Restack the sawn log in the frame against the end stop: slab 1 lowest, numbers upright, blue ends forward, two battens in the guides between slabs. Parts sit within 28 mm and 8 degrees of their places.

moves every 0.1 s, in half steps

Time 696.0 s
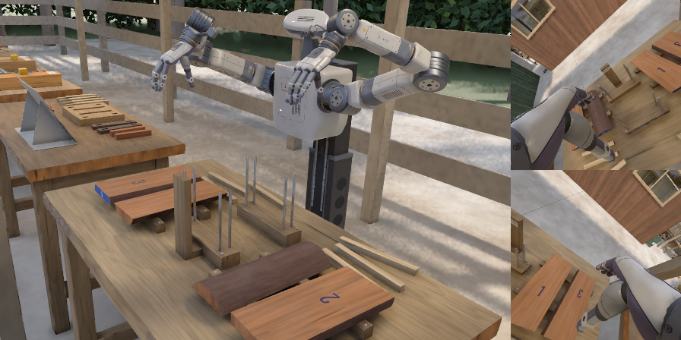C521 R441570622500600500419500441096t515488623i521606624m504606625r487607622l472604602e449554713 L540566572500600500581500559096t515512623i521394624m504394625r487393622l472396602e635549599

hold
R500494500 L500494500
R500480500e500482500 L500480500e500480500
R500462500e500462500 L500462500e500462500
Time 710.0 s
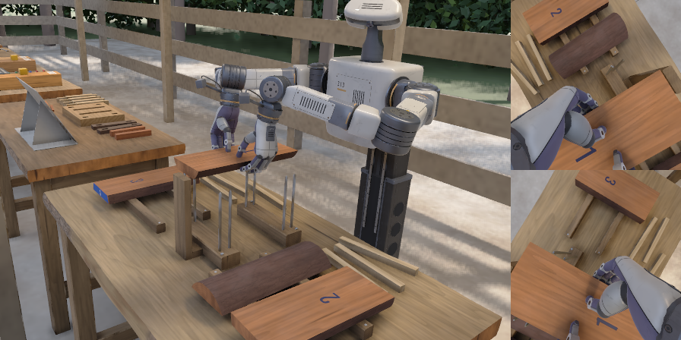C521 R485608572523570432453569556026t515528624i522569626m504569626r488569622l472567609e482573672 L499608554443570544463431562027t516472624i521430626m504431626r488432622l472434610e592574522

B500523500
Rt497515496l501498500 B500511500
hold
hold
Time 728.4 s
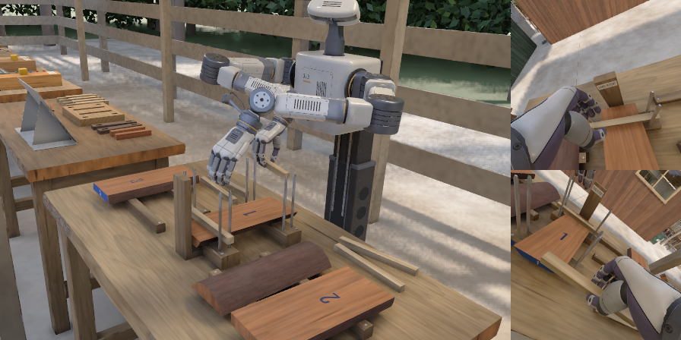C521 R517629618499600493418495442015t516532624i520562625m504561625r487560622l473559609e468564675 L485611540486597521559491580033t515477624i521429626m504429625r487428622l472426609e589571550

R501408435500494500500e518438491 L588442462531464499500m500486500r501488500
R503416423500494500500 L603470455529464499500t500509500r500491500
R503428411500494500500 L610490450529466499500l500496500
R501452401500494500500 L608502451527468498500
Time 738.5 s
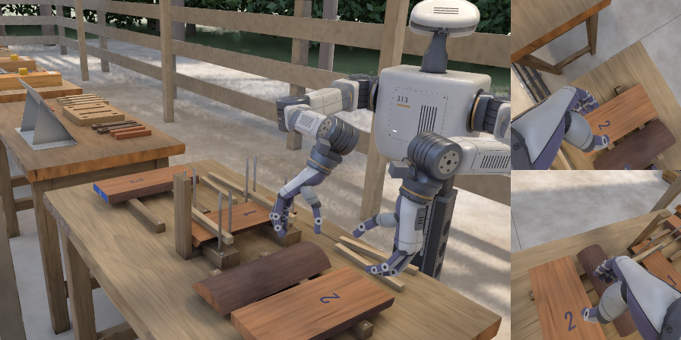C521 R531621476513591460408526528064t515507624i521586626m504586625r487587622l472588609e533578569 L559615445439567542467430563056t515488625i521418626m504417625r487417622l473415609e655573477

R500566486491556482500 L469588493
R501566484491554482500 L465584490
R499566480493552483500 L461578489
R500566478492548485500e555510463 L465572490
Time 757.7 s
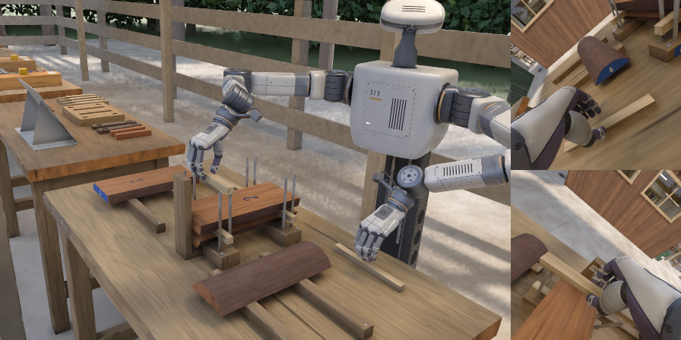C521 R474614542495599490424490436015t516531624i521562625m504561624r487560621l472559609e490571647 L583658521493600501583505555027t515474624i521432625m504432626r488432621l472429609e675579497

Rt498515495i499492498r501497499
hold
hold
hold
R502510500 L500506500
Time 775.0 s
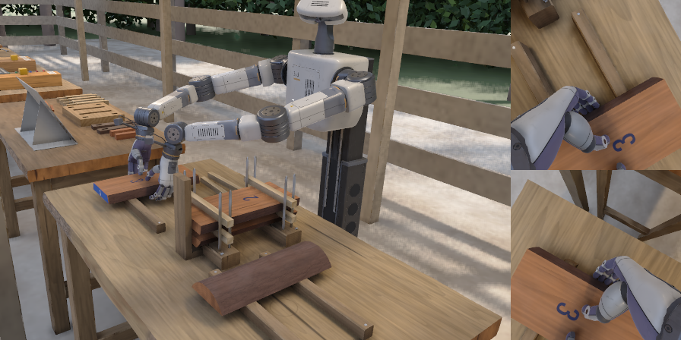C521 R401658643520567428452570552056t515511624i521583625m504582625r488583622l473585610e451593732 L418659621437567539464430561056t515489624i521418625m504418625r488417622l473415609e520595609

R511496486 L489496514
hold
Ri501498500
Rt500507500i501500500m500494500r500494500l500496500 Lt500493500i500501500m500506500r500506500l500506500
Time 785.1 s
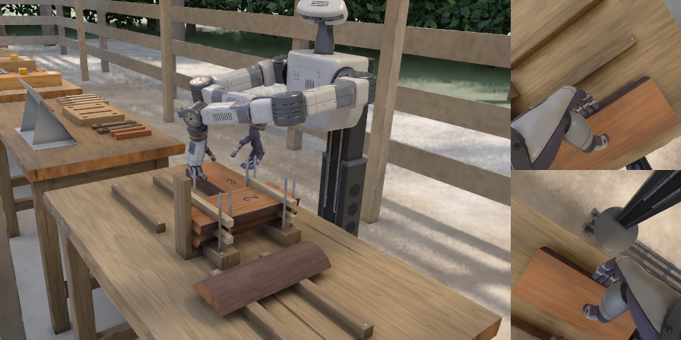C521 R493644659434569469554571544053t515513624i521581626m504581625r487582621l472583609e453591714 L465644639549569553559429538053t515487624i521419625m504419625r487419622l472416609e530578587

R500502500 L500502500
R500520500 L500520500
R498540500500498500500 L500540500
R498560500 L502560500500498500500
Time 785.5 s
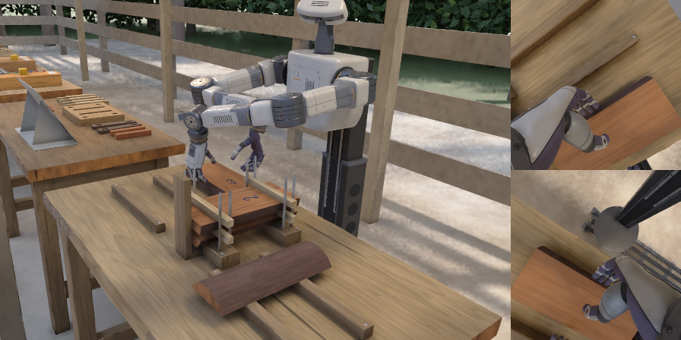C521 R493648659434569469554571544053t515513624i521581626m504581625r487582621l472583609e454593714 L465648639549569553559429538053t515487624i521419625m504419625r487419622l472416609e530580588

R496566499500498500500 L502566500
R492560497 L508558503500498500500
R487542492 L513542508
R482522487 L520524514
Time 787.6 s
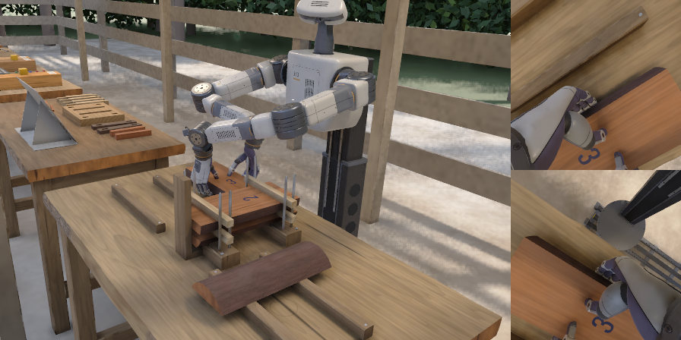C521 R488661656434567468552573544038t516523624i521579625m504573626r487574622l472583609e455599715 L469661642549567556557427537037t516477624i521422625m504427625r487427622l472420609e531587588

Ll500504500
R495486495 L496486499
R486466489503500496500 L489466492
R471440481503494496500 L479438480495494503500
R460416475503484496500 L473416465495484503500
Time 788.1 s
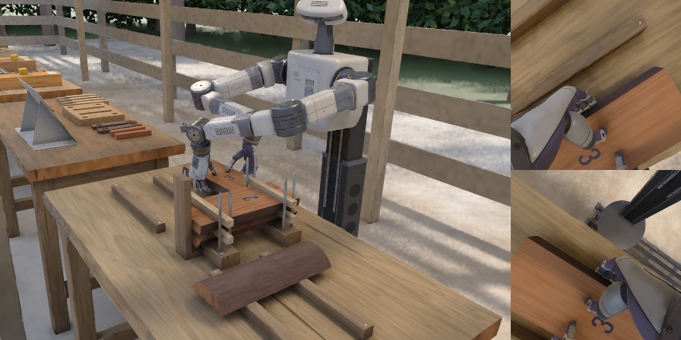C521 R486655654434567467551573545038t517524624i521580625m504573626r487574622l472583609e454595715 L466655639549567556557427538037t516477624i521421625m503427625r487427621l472420609e531584587

R452402470503476496500 L473402455495474503500t500471490l501505500
R449396467503470496500t500528491i499482498m500488496l501497500e482422513 L476394449495468503500
R447394467503466496500 L478394448495466503500
R445394466503466496500 L478394450495466503500
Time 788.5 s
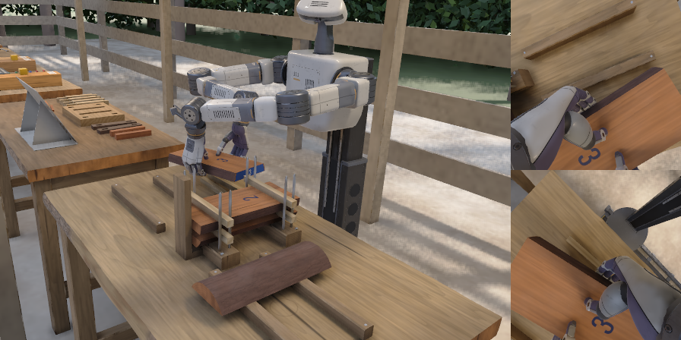C521 R476636648442567454542573555038t517524624i521581625m504573626r487574622l472582609e450581719 L460636630537567564547427549037t517476624i521421625m503428625r487427621l472421609e533574583

R445394466503466496500 L478394450495466503500
R445394464502466498500t499528491i500481497r501495499l501497500 L478394452495466503500
R448396463504464499500 L482396450495464503500
R450400459504464499500 L486400449495464503500e515440492
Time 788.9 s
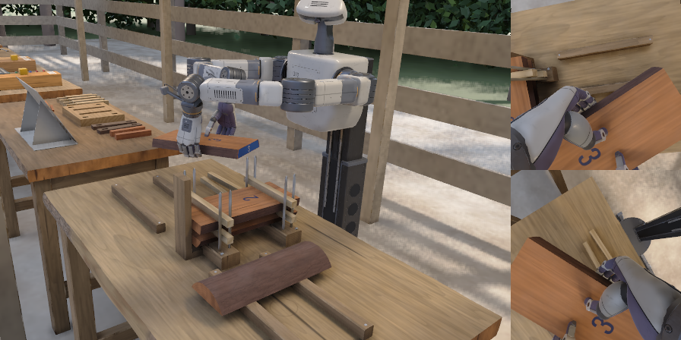C521 R466616640455567442527573563038t517524624i521581625m504573626r487573621l473582609e449570722 L455616619520567571534427559037t517477624i521421625m503428625r487427621l472421609e536565581

R462416451505462497500 L501416443495462503500t498471490r501504500
R481440442503460496500 L521440437496460501500
R499466435504460499500 L540466430496460501500
R510484427504460501500t498528490l500496501 L553482428496460501500
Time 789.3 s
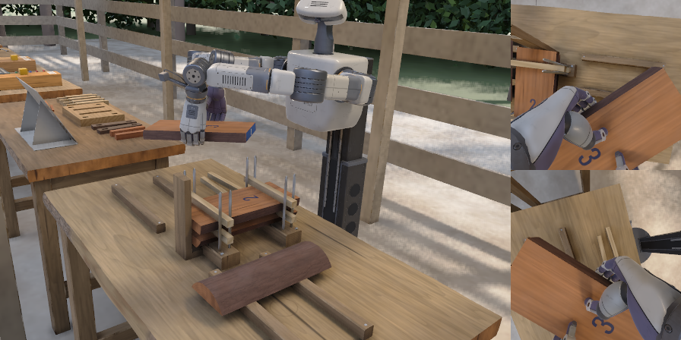C521 R462604630472568432510573568038t516524624i521580625m504573626r488573621l473582609e450565719 L457604606501567574517426566037t517476624i521421625m503428625r488427622l472421609e544558575

R517492424504460501500 L559492427494460501500t497472490r500505499
R519494424504458499500 L561494429494460501500
R521496424504458499500i500482497l500498500 L560494433494460501500
R519496424504458501500 L560494435494460501500
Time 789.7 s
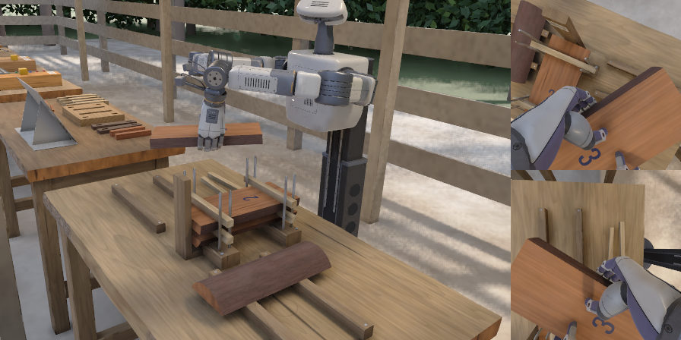C521 R465603615492568427490573568038t516524624i521580625m504573626r488573621l472582609e453565708 L467604591480567572498427568037t517477624i520421625m503428625r487428622l472421609e560558566

R522496420504460501500 L562496435494460499500e575488474
R522496419504460501500 L562496435494460499500e570486479
R524496419504458501500 L559494437496462499500
R524494419504458501500 L559494441494462499500t496471491i501518497
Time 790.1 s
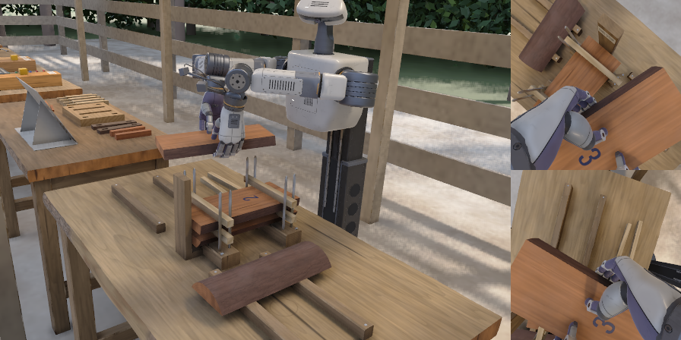C521 R469604599513568427472573563037t515524624i521580625m504572626r488573621l472582609e458565696 L479604576460567563479426564037t517477624i520421625m503428625r487428622l472421609e576557561

R522496429504464501500 L551494448494466497500
R520496443504472503500 L541496460494472497500
R515496462504480503500t499528491i500484498l501496500 L526496476494482497500
hold
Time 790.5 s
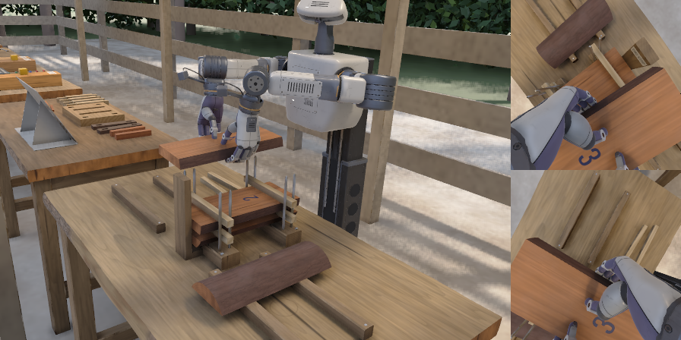C521 R473604587527568431460573556037t515524624i521580625m504572626r488573621l472582609e465565686 L487604567448567554466426559037t516477624i521421625m503428625r487428622l472421609e586558559

hold
hold
hold
Lt495471490m501511496r501505499 B500502501
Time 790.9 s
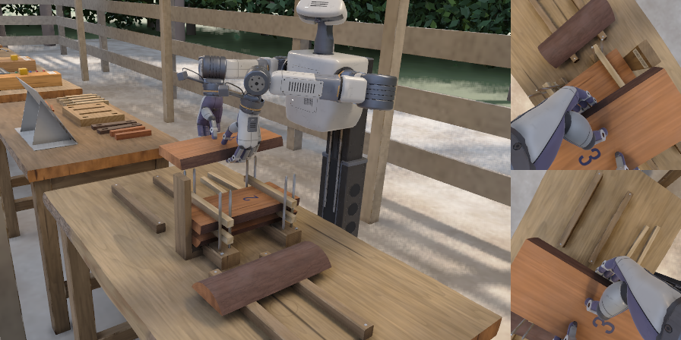C521 R473604587528567431460573555037t515524624i521580625m504572626r488573621l472582609e465565686 L486604567448567553466427559037t516477624i521421625m503428625r487428622l472421609e586558559

B500511506
B499524514
B498534520
B498535521
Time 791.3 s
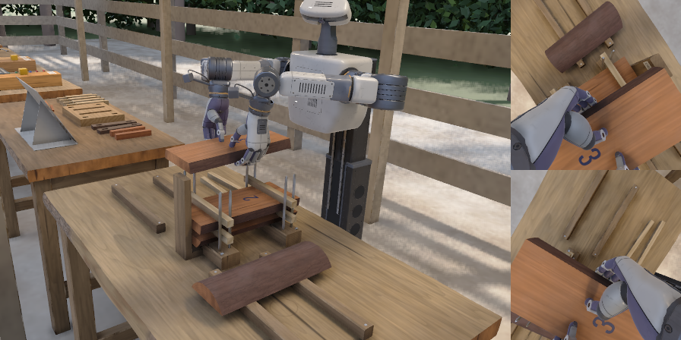C521 R481604577530567432458573553037t515524624i521580625m504572626r488573621l472582609e470565675 L495604557446567551463427558037t516477624i521421625m504428625r488428622l472421609e596558553

B499525515
R504494503
hold
hold
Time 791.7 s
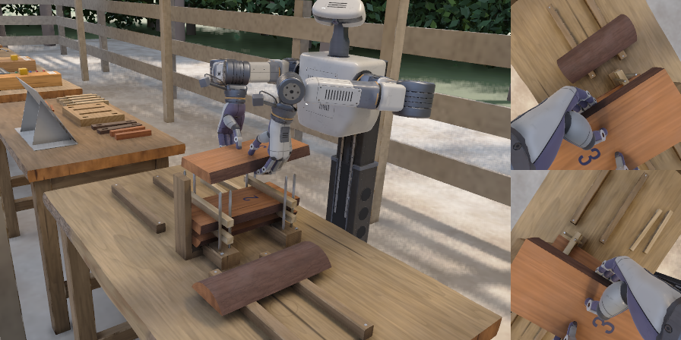C521 R491604567532568434456573553037t515524624i521580625m504572626r488573621l472582609e475565666 L505604547444566550462426556037t516477624i521421625m504428625r488428622l472421609e604558548

hold
hold
Lt494472490
hold
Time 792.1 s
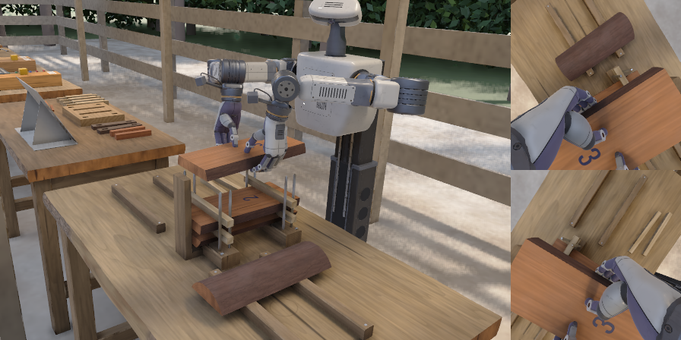C521 R489604568532567433456573553037t515524624i521580625m504572626r488573621l472582609e475565667 L504604549445567550462426556037t516477624i521421625m504428625r488428622l472421609e603558548

hold
Rt498528491i501484498r500496499l500496501
L499494508
hold
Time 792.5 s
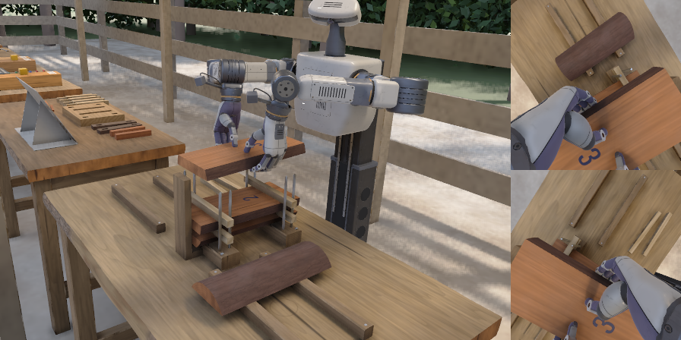C521 R489603569532567433457573553037t515524624i522580625m504572626r487573621l472582609e475565667 L503604550445567550462427556037t516477624i521422625m504428625r488428622l472421609e603558548

R507504497503500505500 L502504500
R502522498501500506500l500497500 L496522501492504499500
R496540499499502506500 L491538503490506500500
R494550499499502506500 L489546502488506500500
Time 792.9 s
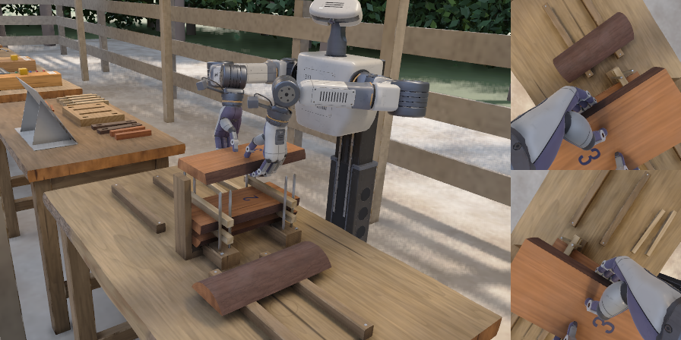C521 R489608568530566432456573552037t515524624i522580625m504572626r487573621l472582609e474568668 L503608548444567549464427558037t516477624i521422625m504428625r488428622l472421609e604560548

R496558497499502506500 L492554501
R500572498 L496570501
R502576500 L497576504
R502566500 L497568504
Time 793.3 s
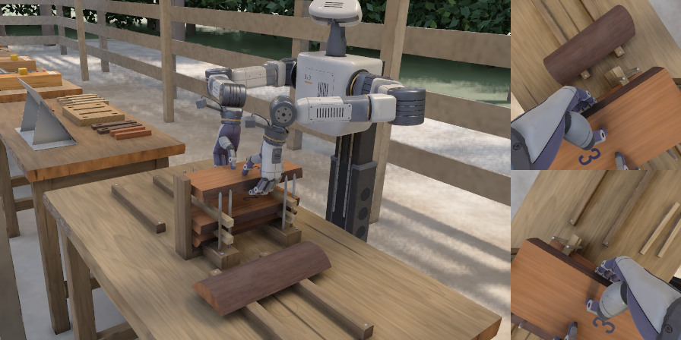C521 R488622567529565430456574551037t515524624i522580625m504572626r487573621l472582609e473575669 L502622548444567549465428560037t516477624i521422625m504428625r488428622l472421609e603565547

R500550500 L498550502
R498536500 L498536500
R498522502 L498522500
L500510502
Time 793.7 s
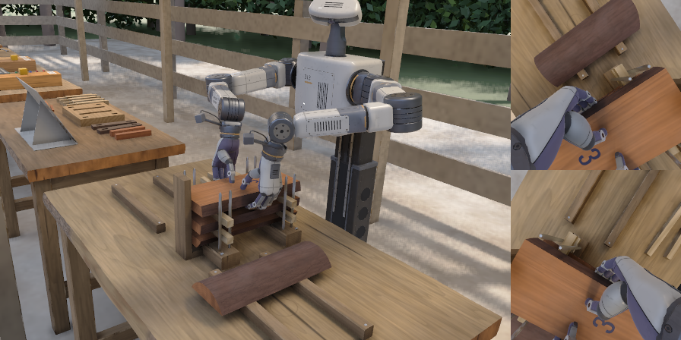C521 R487631567529565430456574550037t515524624i522579625m504572626r487573621l472582609e474580669 L501631547444567549465428560037t516477624i521422625m504428625r488428622l472421609e601568547

hold
hold
hold
R499498506t499516496i500491499m500494498r500498500l500498500 L504496499t496484496i500509499m500506498r500503499l501503500
R494498509t500501500i500499500m500499500r500499500l500499500 L507496493t500498500i500501500m500501500r500501500l500501500
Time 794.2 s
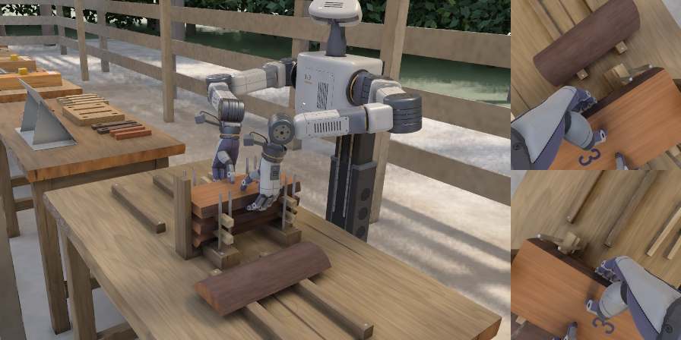C521 R487631567529565430456574551038t515523624i522579625m504572626r487573622l472581609e473580669 L501631547444567549465428559038t516478624i521422625m504428625r488428622l472421609e601569547

R489496514t500498500i500502500m500502500r500502500l500502500 L510494488492502497500t500502500i500498500m500498500r500498500l500498500
R484492524t500497500i500504500m500504500r500505500 L516488480t500504500i500496500m500496500r500495500l500497500e510488500
R478478535504498503500t500491500i500508500m500509499r500507500l501505500 L520466477t500509500i500493500m500492499r500493500l500493500e514480500
R470466548504496503500t500503500i499494500m500498499r501500500l500492500 L520444479t499497500i499500500m501501499r500501499l500506500e518476501
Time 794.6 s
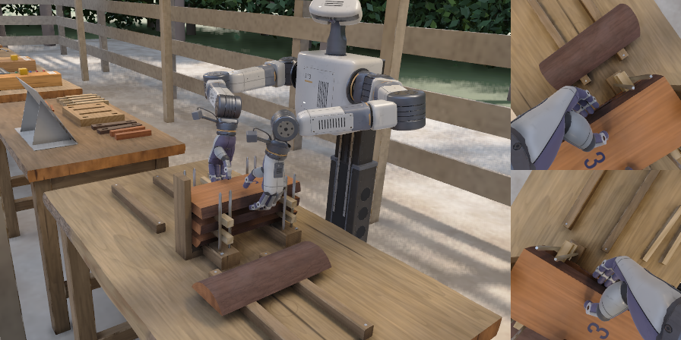C521 R483629572528567431454573551050t515517624i522585625m504579626r487579622l473585609e471578672 L504627543445569547465430562050t516484624i521416625m504421625r487422622l472416609e603567547

R463472561505486509500t500504500i499488500m500499499r501500500l500486500 L513430498496506499500t499496500i499500500m501501499r500501499l500512500e512474502
R460486566506474515500t500505500m501500500l500487500 L501426520492512499500i500501500m501500500r500501500
R454508579510462524500t500503500i500490500r500501500 L489432553486520498500t500496500i500499500m500498500r500499500
R450518589511456530500t500502500i500495500m500502500 L480444582480528499500
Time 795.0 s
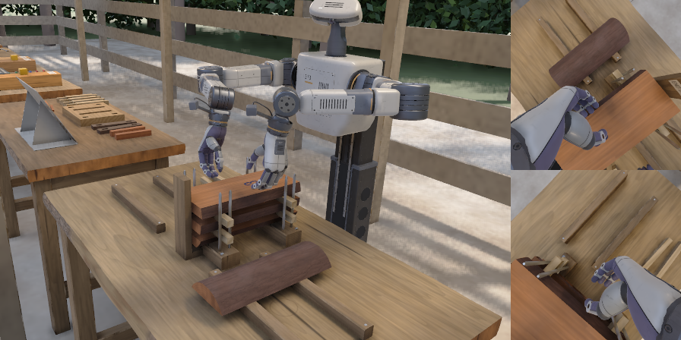C521 R475627587532574441436563544037t515523624i521570625m504578625r488578622l473571609e464575684 L504613549451573548471435570043t515477624i521417625m504422625r487423622l472429609e605561548

R447522597511450532500 L476456604478532500500i500499500
R449522597511448532500t500499500m500499500 L475468611478534500500t500497500
R449522597513448533500t501511498i500494499m500495500r500498500 L474478615478534498500t501491498i500507500m500503500r500501500l500493500
R449522595513450533500t500502500i500499500r500495500 L472484615478532498500t500498500i500505500m500504500r500505500l500500501e439468514
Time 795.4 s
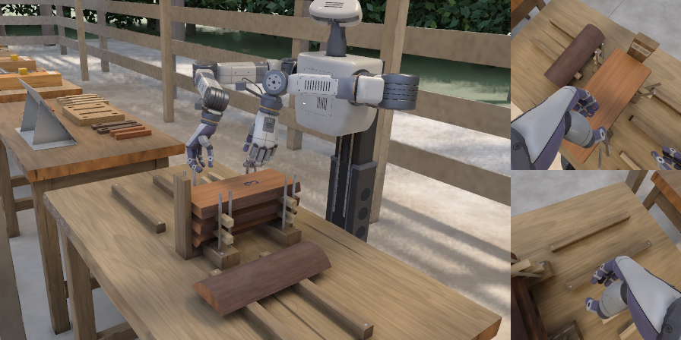C521 R464632608532585459412543520028t515528623i521566625m504576625r488577622l473571609e457573702 L500608572462581545489447584036t516472623i521420625m504423625r487423622l472426609e597556549

R449520595513450533500t500503500i500498500m500499500r500490500 L472490617478532500500i500512500m500510500l500501500e434462519
R451520595512450535500t501512497i500494498m500496499 L472496619478534500500i500511500m500504500r500505500l500504500
R453520596512448535500t500498501i500502500m500495500 L474504619478534498500i500505500m500505500r500505500
R454520594513448533500 L472512617476534498500i500504500m500503500
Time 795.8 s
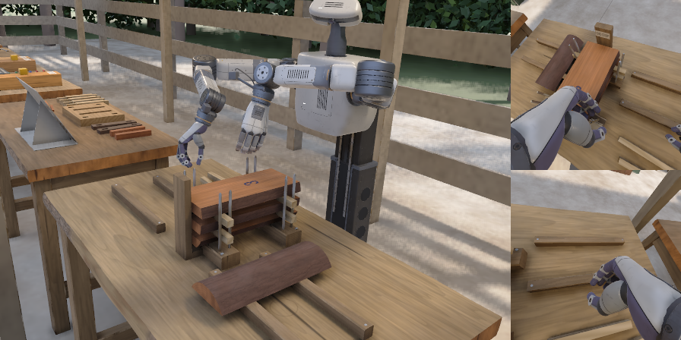C521 R454637628522595476403520488021t516532623i521564624m504571625r488568622l473571609e454571721 L495608596472588539509462592029t515474624i521430625m504430625r487430622l472429609e582549554

R454522594513448533500m500496501 L473526613476534500500t501490498i500504499
R454526594511450532500 L475538611476534500500t500501500i500503500
R456528590511452530500m500498500 L476550607478534500500t500492498i500504499m500502499
R462528579509458528500 L478558604478536500500t499505501i500499500m499500500e406500563
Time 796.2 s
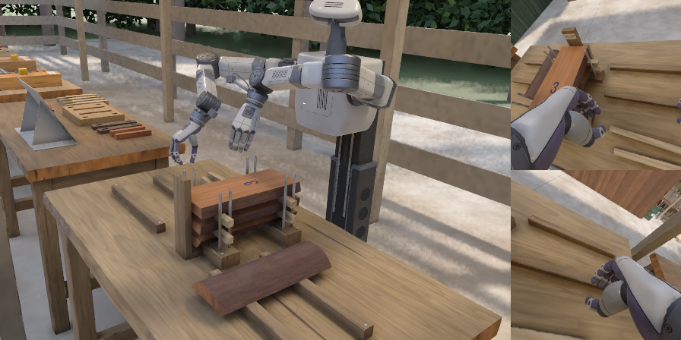C521 R444642647506599489410501456027t515526625i521568625m504568626r488568622l473571609e457571741 L490616618481594529532478592021t515469623i521434625m504433625r487432622l472429609e562547564

R474528558508468522500 L479566598478536500500e407510569
R484526536506478513500 L480572592476534500500i500498501m500499501
R491516517503488507500 L481578586476532498500
L482582584478532498500
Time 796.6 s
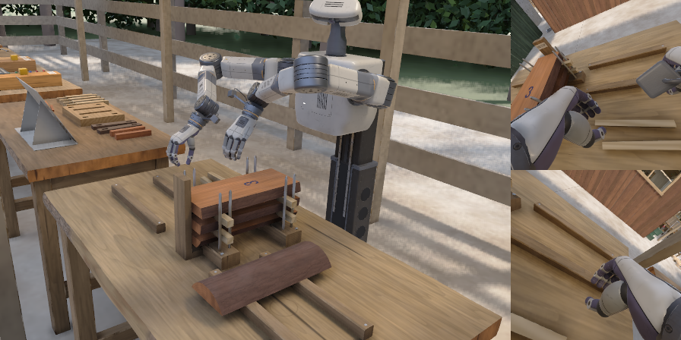C521 R441646654499600493417495444027t515526625i521568625m504568625r488568622l473571609e459573750 L486631636487598517553492584027t515474624i521432625m504432625r487432622l472429609e543551579

L482586582478534500500e430558577
L483588578478532500500e443594563
L484586572480530501500e456618553
L487582565482528501500e472620548
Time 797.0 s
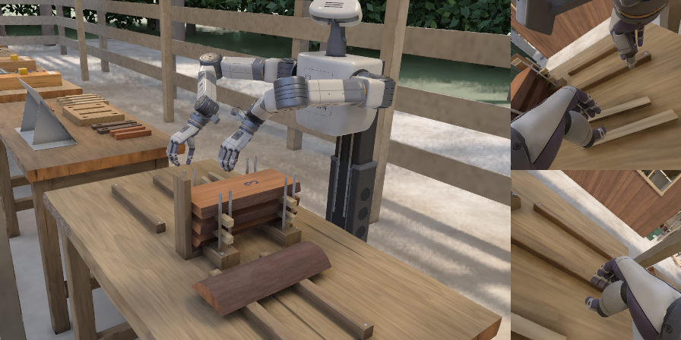C521 R441646654499600493417495444027t515526625i521568625m504568625r488568622l473571609e459573750 L483649651490599505571504570027t515474624i521432626m504432625r487432622l472429609e531568593

L489568551486522502500e486602536
L494546535490514500500e493570529
L497524518494508501500e497536516
L499508506e499514506
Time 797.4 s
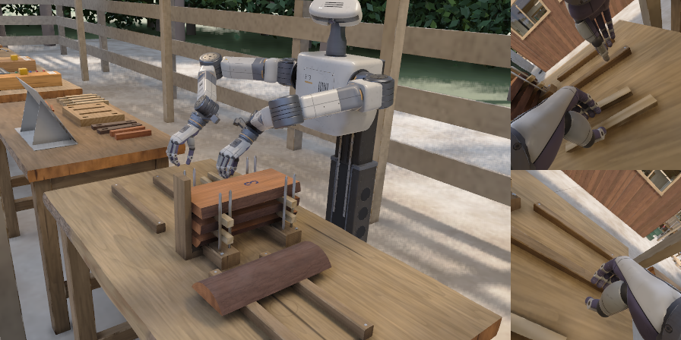C521 R441646654499600493417495444027t515526625i521568625m504568625r488568622l473571609e459573750 L482657657490599498577509563027t515474624i521432626m504432625r487432622l472429609e529583599

Re498494498
hold
hold
hold
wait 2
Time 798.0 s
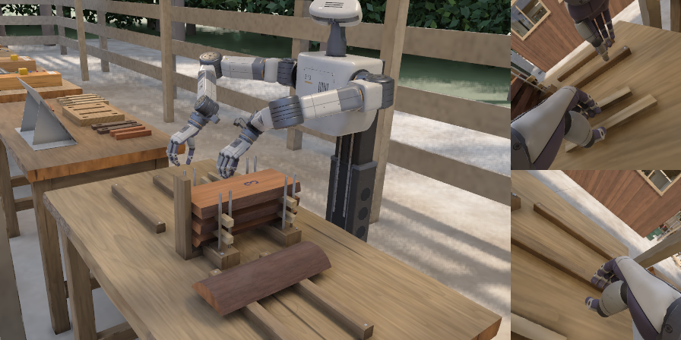C521 R441646654499600493417495444027t515526625i521568625m504568625r488568622l473571609e459572750 L482657657490599499577509563027t515474624i521432626m504432625r487432622l472429609e529584599

R500500502
L500500500
hold
hold
L498514502e504524501
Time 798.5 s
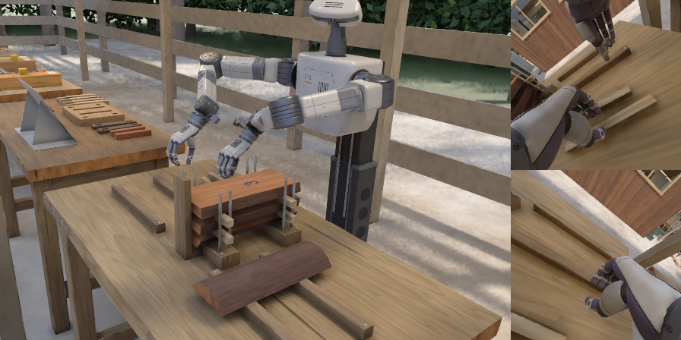C521 R441646654499600493417495444027t515526625i521568625m504568625r488568622l473571609e459572750 L482657657490599499577509563027t515474624i521432626m504432625r487432622l472429609e529584599

L497528504e511550498
L500536502e515560496
L500534500e517556497
L500532498e514546498
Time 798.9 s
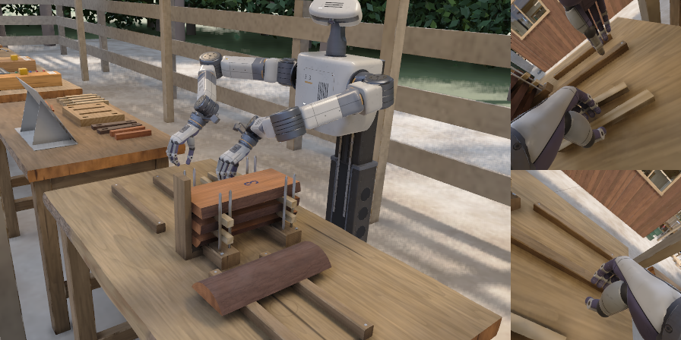C521 R441646654499600493417495444027t515526625i521568625m504568625r488568622l473571609e459572750 L481663658490599499577509563027t515474624i521432626m504432625r487432622l472429609e532594599

R500502500 L500528500e512538500
L500516500e508524501
Le504510501
L500504500
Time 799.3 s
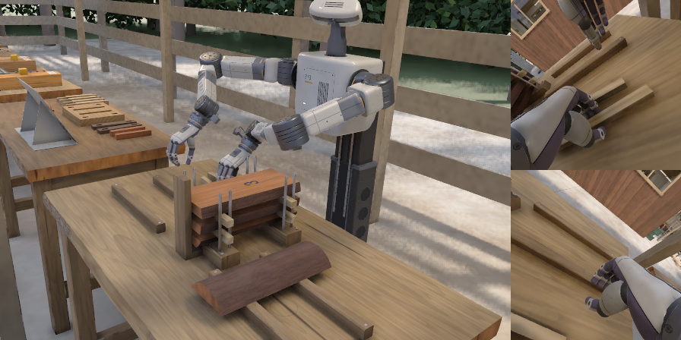C521 R441646654499600493417495444027t515526625i521568625m504568625r488568622l473571609e459572750 L481667658490599499577509563027t515474624i521432626m504432625r487432622l472429609e533599599

Lt501496500i500506500m500505500r500505500l500505500
hold
Lt501496500i500506500m500506500r500505500l500505500
Lt500496500i500504500m500505500r500505500l500505500
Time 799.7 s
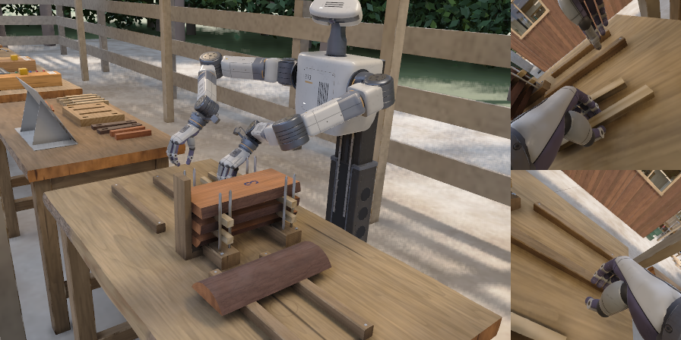C521 R441646654499600493417495444027t515526625i521568625m504568625r488568622l473571609e459572750 L481667658490599499577509563019t515471624i521437626m504437626r487436622l472434609e533599599

Lt500496500
Lt501497499i500503499m500501499r500506500l500506500
Lt501490497i500506498m500501498r500502499
Lt502484495i500508497m500503498r500503499
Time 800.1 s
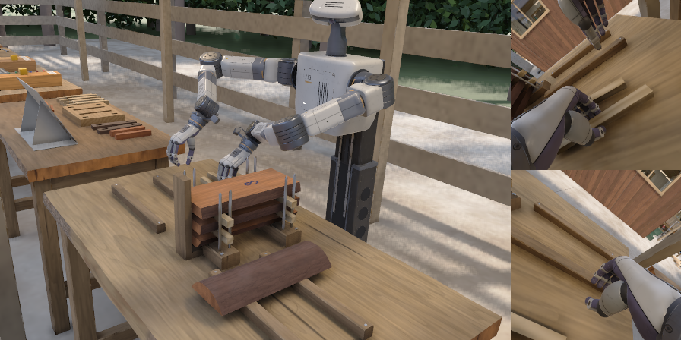C521 R441646654499600493417495444027t515526625i521568625m504568625r488568622l473571609e459572750 L481667658490599499577509563017t515471624i521440625m504439625r487440622l472440609e533599599

Lt502482495i500508497
Li500509497m500504499r501502499l500502500
hold
Lt501484495i499510497
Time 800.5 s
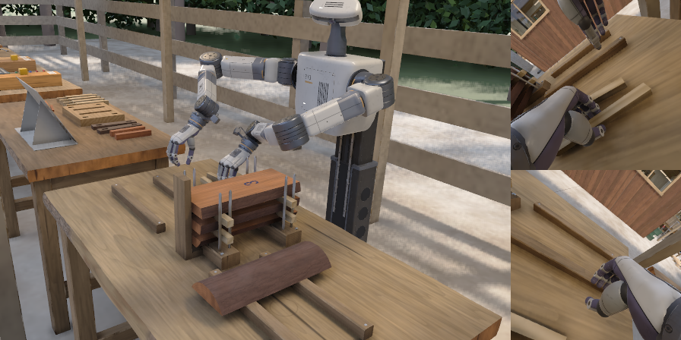C521 R441646654499600493417495444027t515526625i521568625m504568625r488568622l473571609e459572750 L481667658490599499577509563015t516470624i521439625m504439625r488440621l472442609e533599599

Lr500501500
hold
L499490494e506504491
L499468482e517510474
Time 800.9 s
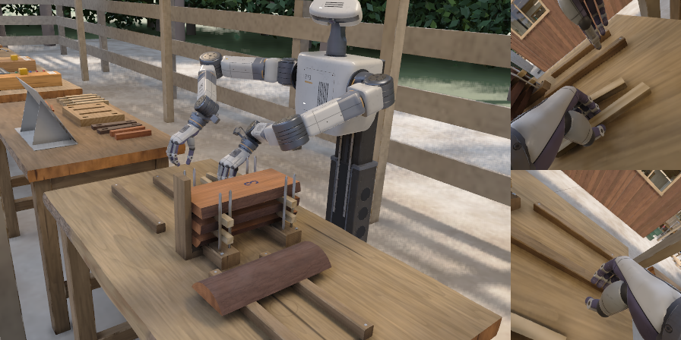C521 R441646654499600493417495444027t515526625i521568625m504568625r488568622l473571609e459572750 L481666658490599499577509563015t516469624i521439626m504439625r488440622l472442609e534600598

L498440465500502500500e527516458
L497416449
L496404439500502500500e514442440
L495396436500502500500e515424438
